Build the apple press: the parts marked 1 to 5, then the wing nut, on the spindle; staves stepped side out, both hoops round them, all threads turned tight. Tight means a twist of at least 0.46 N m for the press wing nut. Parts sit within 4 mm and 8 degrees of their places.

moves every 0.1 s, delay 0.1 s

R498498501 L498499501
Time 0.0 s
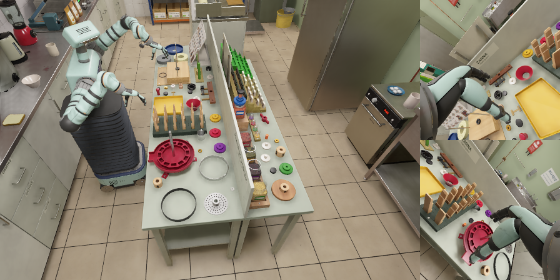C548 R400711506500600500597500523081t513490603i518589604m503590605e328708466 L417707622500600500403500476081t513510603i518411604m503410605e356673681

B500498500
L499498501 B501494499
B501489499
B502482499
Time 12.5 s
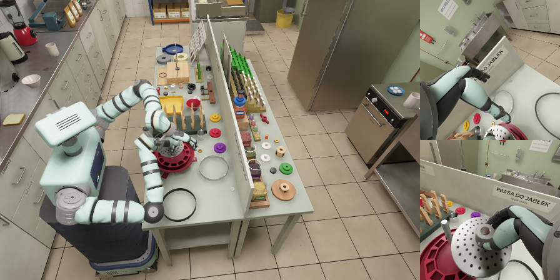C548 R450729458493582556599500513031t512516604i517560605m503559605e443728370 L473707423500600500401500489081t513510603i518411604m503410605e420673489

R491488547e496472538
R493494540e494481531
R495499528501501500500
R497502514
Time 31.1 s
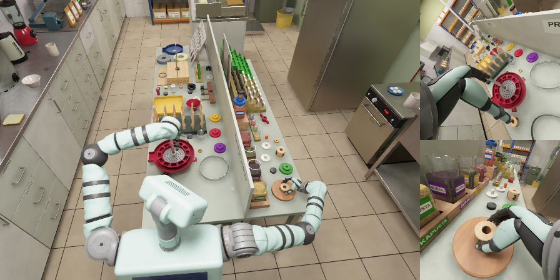C548 R608796429443582499498500600046t513510605i518571605m503567605e597746346 L465707436500600500508500400081t513510603i518411604m503410605e397673385

Rt501521496i499485498m500494498
Rt501522496i499487498m500493498
Rt501522496i500485498m501491499
R498495499
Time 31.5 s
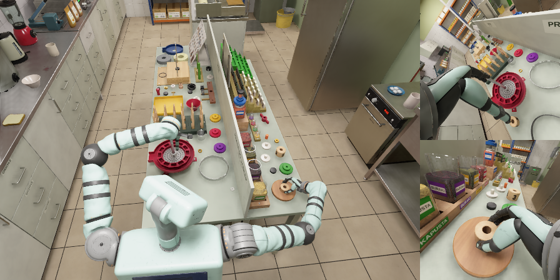C548 R608796429443582499498500600042t513513604i518567605m503567605e597746346 L465707436500600500508500400081t513510603i518411604m503410605e397673385

R498485499
R498472499i499486498m500491498
R497459500
R495449501
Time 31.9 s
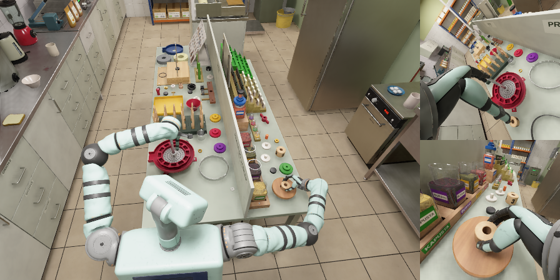C548 R607786429443582499499500600042t512512604i518566605m503567605e600741343 L465707437500600500508500400081t513510603i518411604m503410605e397673385

R494444503501499500500t503523495
R493444503
R493445503500499501500
R493445504e502478505
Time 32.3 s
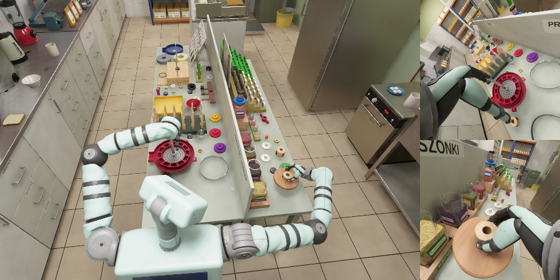C548 R605762431443582499497500600042t513512604i518567605m503567605e603728341 L465707436500600500508500400081t513510603i518411604m503410605e397673385

R491445504500499500500e501482509
R489445505e500482511
R483447507
R477451508500499500500
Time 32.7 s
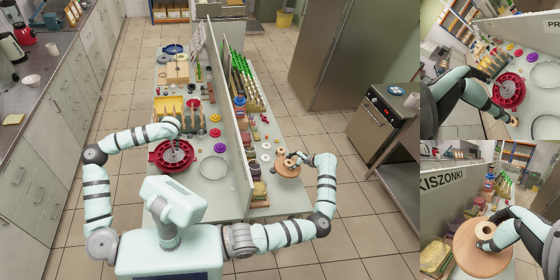C548 R600739434443582498497500600042t513512604i518567605m503567605e604719344 L465707437500600500508500400081t513510603i518411604m503410605e397673385

R470456510
R463462512501499501500
R458468514501499501500
R455473515
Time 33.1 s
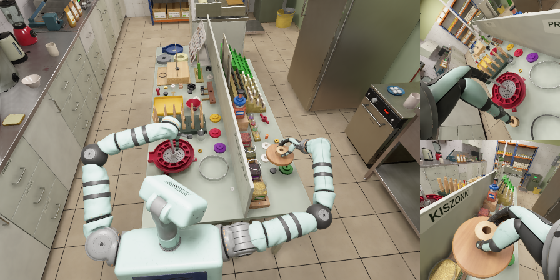C548 R584723440443582497495500600042t513512604i518567605m503567605e602711349 L465707436500600500508500400081t513510603i518411604m503410605e397673385

R452479515
R450484515501499500500
R450487516
R449490517500499501500
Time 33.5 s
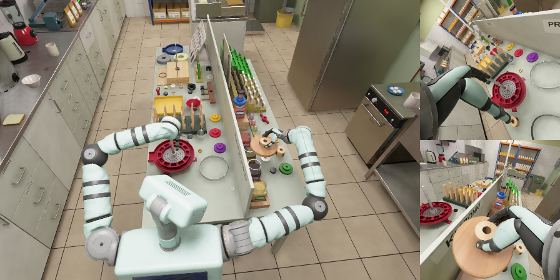C548 R564716447443582496494500600042t513512604i518567605m503567605e599710358 L465707437500600500508500400081t513510603i518411604m503410605e397673385

R448493516
R447495516501499500500
R447496516
R447497516501499500500
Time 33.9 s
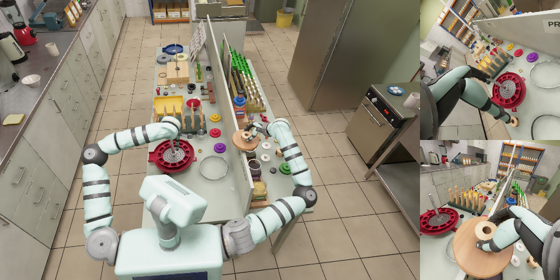C548 R541715454443582496493500600042t513512604i518567605m503567605e593712371 L465707437500600500508500400081t513510603i518411604m503410605e397673385

R447498516
R447499516500499501500
R447499516
R446499515501499500500
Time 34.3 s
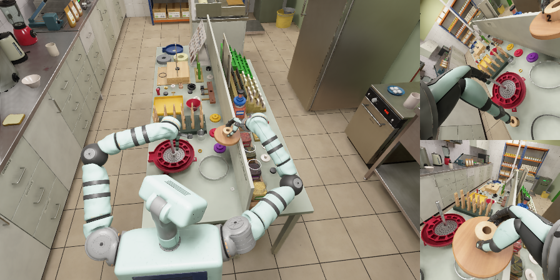C548 R519715461443582495492501600042t513512604i518567605m503567605e582713385 L465707437500600500508500400081t513510603i518411604m503410605e397673385

R446499515501499500500
R447500515
R447500515501499500500
R446500515
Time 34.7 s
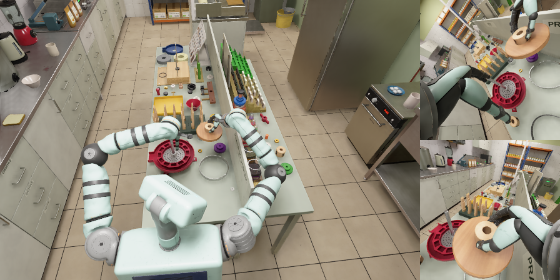C548 R496715468443582494490500600042t513512604i518567605m503567605e567713397 L464707437500600500508500400081t513510603i518411604m503410605e397673385

R446501514
R446502513500499500500
R446503513
R446505512
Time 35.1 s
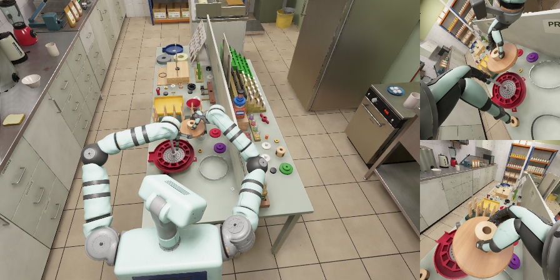C548 R473716475443582493489501599042t513512604i518567605m503567605e548711405 L464707437500600500508500400081t513510603i518411604m503410605e397673385

R446507511
R449510511501499500500
R457513509
R467515505
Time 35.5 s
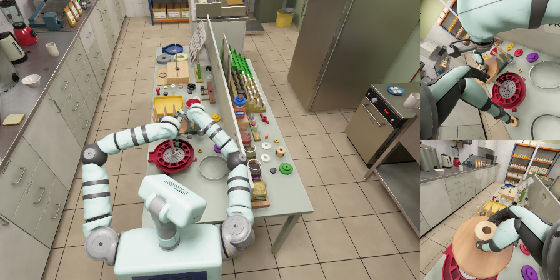C548 R452721480444582492488501599042t513512604i518567605m503567605e528710407 L464707437500600500508500400081t513510603i518411604m503410605e397673385

R481512502
R493507500
R499503498
hold
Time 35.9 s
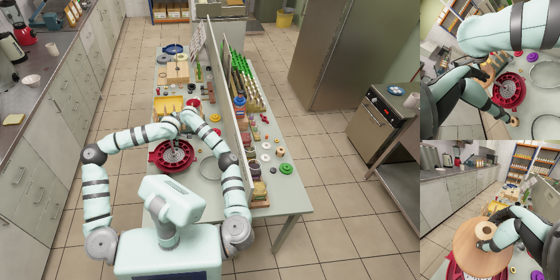C548 R447725480443582493488500599042t513512604i518567605m503567605e523711407 L464707436500600500508500400081t513510603i518411604m503410605e397673385

hold
hold
hold
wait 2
R502498498t501522496
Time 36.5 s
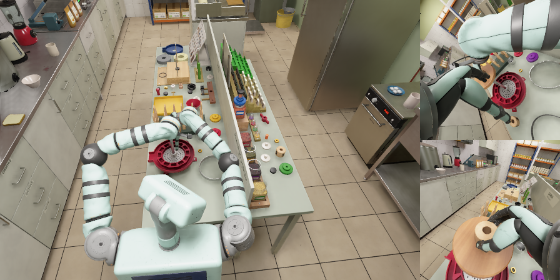C548 R447725480443582493488500599042t513512604i518567605m503567605e523711407 L464707437500600500508500400081t513510603i518411604m503410605e397673385

hold
hold
hold
R501504498501500499500
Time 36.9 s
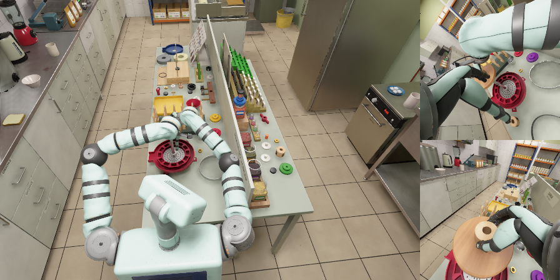C548 R447725481443582493488500599042t512512605i518566605m503567605e523711407 L464707437500600500508500400081t513510603i518411604m503410605e397673385

R501509499501500497500
R501511499
R500513498
R500517498
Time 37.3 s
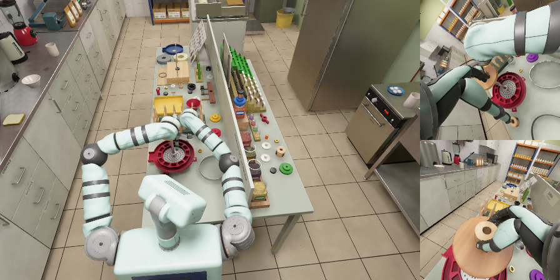C548 R448730481446584494488500599042t512512605i518566605m503567605e523713407 L464707437500600500508500400081t513510603i518411604m503410605e397673385

R500522498
R501530498
R501536498
R501538498
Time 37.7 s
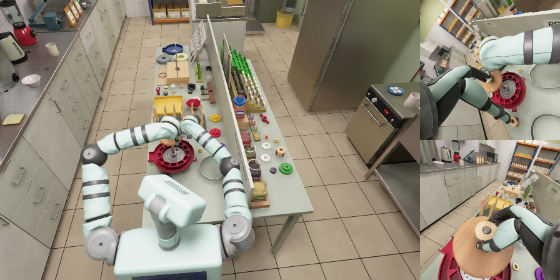C548 R447742481446584494488500599042t512512605i518567605m503567605e525720407 L464707436500600500508500400081t513510603i518411604m503410605e397673385

R501538498
R501539498
R501538498
R501534498
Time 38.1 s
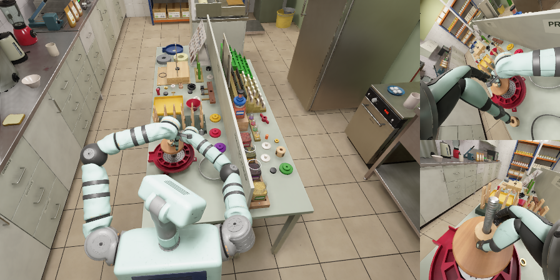C548 R447762481446584494488500599042t512512605i518567605m503567605e525732405 L464707437500600500508500400081t513510603i518411604m503410605e397673385

R501530498
R501521498
R501512498
R501505498
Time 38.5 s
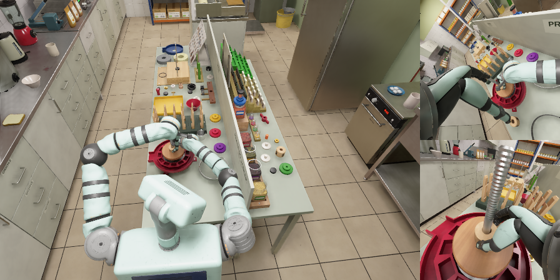C548 R447773481445584494488500599042t513512605i518567605m503567605e523737404 L464707437500600500508500400081t513510603i518411604m503410605e397673385

hold
hold
Rt501512498i499493499m501495499
Rt499500500i500499500m500499500
Rt500499500i500501500m500501500
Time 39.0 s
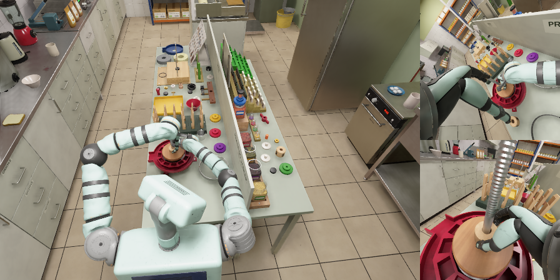C548 R448773481446584494488500599042t513512605i518567605m503567605e523737403 L464707436500600500508500400081t513510603i518411604m503410605e397673385

Rt500499500i500502500m500502500
Rt500499500i500502500m500503500
Rt500498500i500503500m500503500
R500498498t499493500i500506500m500506500
Rt499495500i500504500m500504500
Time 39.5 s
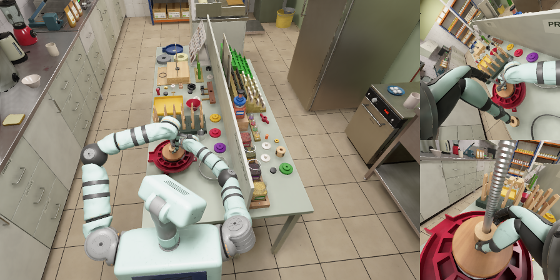C548 R448773481446584494488500599051t513508605i518571606m503571605e523737403 L464707436500600500508500400081t513510603i518411604m503410605e397673385

hold
hold
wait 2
R506489499t500498500i500502500m501502500
R512478500
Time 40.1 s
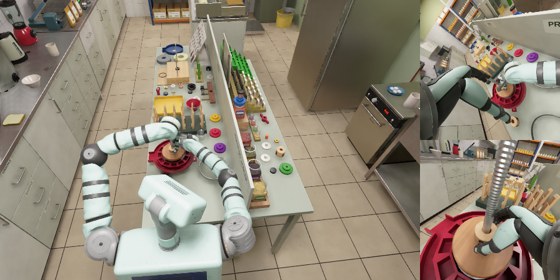C548 R448773481446584494488500599056t512505605i518574606m503573605e523737403 L464707436500600500508500400081t513510603i518411604m503410605e397673385

R514466503
R513458508m500501500
R506453511
R500451511
